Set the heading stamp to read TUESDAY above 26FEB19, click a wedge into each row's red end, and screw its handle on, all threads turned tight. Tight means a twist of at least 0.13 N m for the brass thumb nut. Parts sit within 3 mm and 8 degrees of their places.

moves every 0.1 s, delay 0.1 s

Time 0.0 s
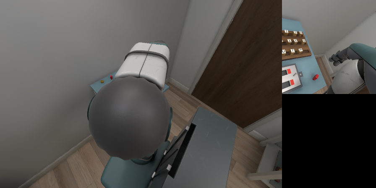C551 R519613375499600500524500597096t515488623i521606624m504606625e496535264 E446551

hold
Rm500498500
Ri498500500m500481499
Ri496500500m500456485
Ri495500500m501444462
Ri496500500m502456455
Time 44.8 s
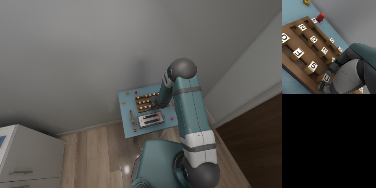C556 R527717362508600496475505597006t515531625i516561626m507544574e536576321 E514556

R500479499t502517494i503484494m500500497
R498474495500500501500i503484494
R494474489500501502500t501517495i502483494m500500497
R487481477499501503500m500500497
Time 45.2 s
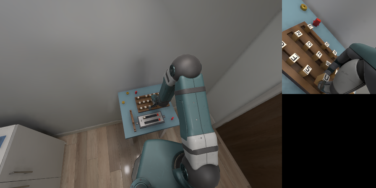C556 R527709361507600497475505597004t515533624i517560626m507544572e537569317 E514556

R480489465499501505500m500500497
R475496458499500506500t502517494m500500497
R474501456499500506500
R478506464498500505500m500500497
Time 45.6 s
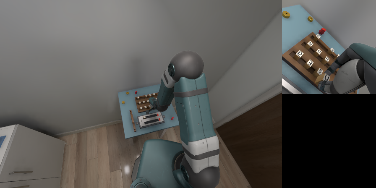C556 R519704348501600496476504597004t515533624i515560626m507544568e532563311 E514556

R484511474498500504500
R491515486
R496517494m500500497
R498513499
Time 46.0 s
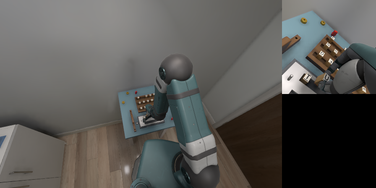C556 R512708336495600494475505597004t515534624i515561626m507544566e526566312 E514556

R499508500
hold
R500501500
hold
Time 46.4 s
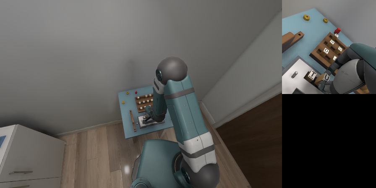C556 R512712336495600494475505597004t515534624i515561626m507544563e525570314 E514556

hold
R500501499501501501500t503515495m500501500
R500501499502502502500i503484494
R501502499503502503500t503514496i503485495
R501503499502503503500t501514496
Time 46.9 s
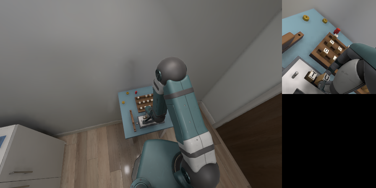C556 R512712336494600495476503597004t516533624i516561626m507545563e524571315 E514556

R501507499501502502500t501513496
R500510499i501486495
R499511499
R498508500500499500500
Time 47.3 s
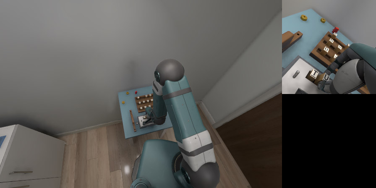C556 R512715336491600498479500598005t516533624i516561626m507545563e524575317 E514556

R497505499
R497501499500499500500
R498500499
hold
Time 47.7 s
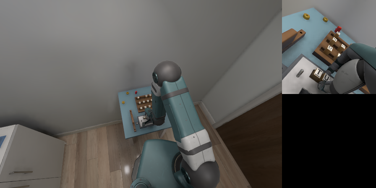C556 R511717335491600498478500597005t516533624i515560626m507545563e522577318 E514556

hold
R500500500t501510497i501490497
Rt500503499i500497499
Rt500499500i500501500
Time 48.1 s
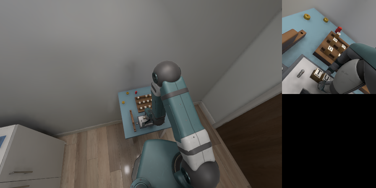C556 R510717335491600498477500597005t516533624i515561626m507545563e522577318 E514556

Rt500497500i500503500
Rt500495500i500505500
Rt500488500i500512500m500498503
Rt500490500i500510500m500499504
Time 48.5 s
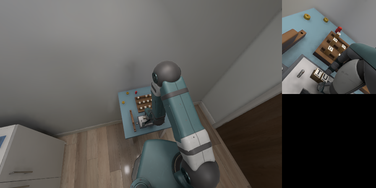C556 R510717335491600497478500597011t515529624i515565626m507545563e522577318 E514556

Rt500493500i500506500m499499508
Rt500498500m499499507
Rm500500506
Rm500500503
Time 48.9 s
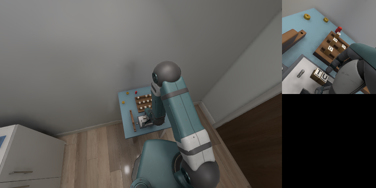C556 R510717335491600498478500597022t515521625i515573626m506543571e522577318 E514556

Rm500500502
R500499500m500500502
hold
R500497500
R500492500
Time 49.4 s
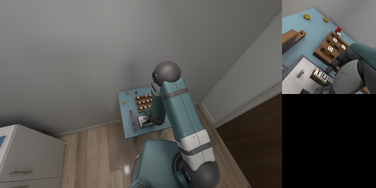C556 R510717335491600497478500597022t515521625i515573626m506543574e522577318 E514556

R500485501
R498478506
R495474513500499499500
R490477527
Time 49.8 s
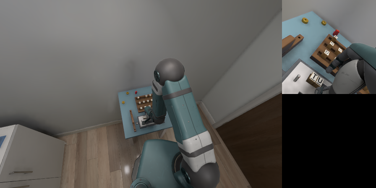C556 R510711336491600498478500597023t515521625i515573626m506543574e524571315 E514556

R484483542499498498500
R480491554498498498500
R478497560499498498500
R478501561499497498500
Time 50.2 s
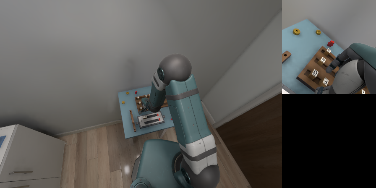C556 R504704353493600496475502597022t515521625i515573626m506543574e525565311 E514556

R479503559499497498500
R483509548499498498500
R488514534
R493516519
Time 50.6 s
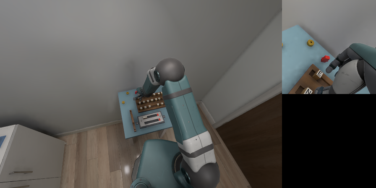C556 R495706377497600493472506596022t515521625i515573626m506543574e523573316 E514556

R497515507
R500511502
R501506500
hold
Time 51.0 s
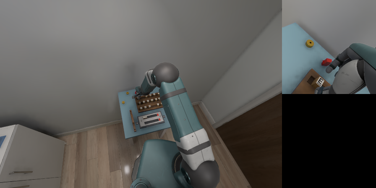C556 R493712382497600493471506596022t515521625i515573626m506543574e521580319 E514556

hold
hold
R500503500t500506500i500494500
R500507500
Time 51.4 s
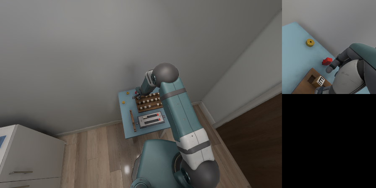C556 R493712382497600494472505596022t515521625i515573626m506543574e521581320 E514556

R500511500i500494500
R500512500t500505500i500493500
R500508499t500505500i500494500
R500503500i500493500
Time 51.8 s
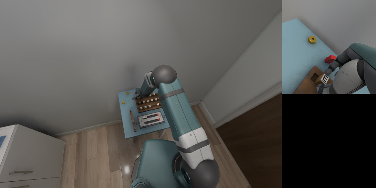C556 R493717382497600494472505596012t516528625i515565626m506543574e521584321 E514556

Rt500505500i501493500
Rt500505500i501493500
R500498500t500504499i501495498
R500494499t500510497i501489496m500500497
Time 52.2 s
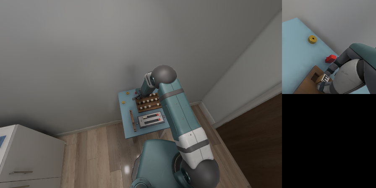C556 R493717382497600494472505596006t516531625i516560627m506543575e521585321 E514556

R500485499t501517494i502484493
R501476499t502518494i503483494m500500497
R504473494t502519494i503482493m500500497
R507475485500499499500t502518494m500500497
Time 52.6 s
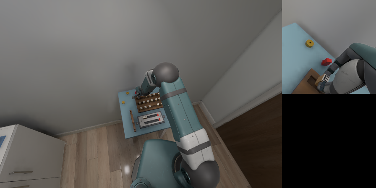C556 R494710381497600494472505596004t515532624i516559626m506543572e522580319 E514556

R513483471m500500497
R519491458m500500497
R525497448500500499500
R528500442500499499500m500500497
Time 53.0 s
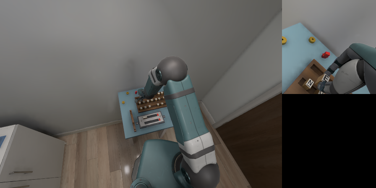C556 R500703367498600494471505596004t515532624i516559626m507544568e524569314 E514556

R527501441500499499500
R525501444500499499500m500500497
R521505455500500499500
R515510469500500499500
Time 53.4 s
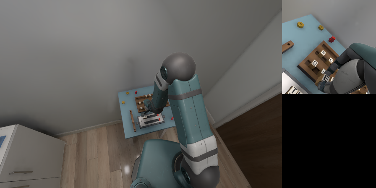C556 R511704343500600495470504595004t515532624i516559626m507544565e527563310 E514556

R509515483m500501498
R504517493
R501515499
R500510500
